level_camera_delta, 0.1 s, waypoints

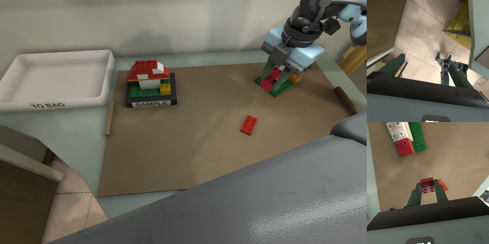R 236 337 341, -1 100 0, 55 1 -83, 30. L -421 317 -5, 0 100 0, 94 0 34, 110. Base. Head -20 58. Camera 454, 0 85 53, 100 0 0

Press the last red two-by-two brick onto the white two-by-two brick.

R554493561501502499470 L500500500500500500500 B500500500 E502500
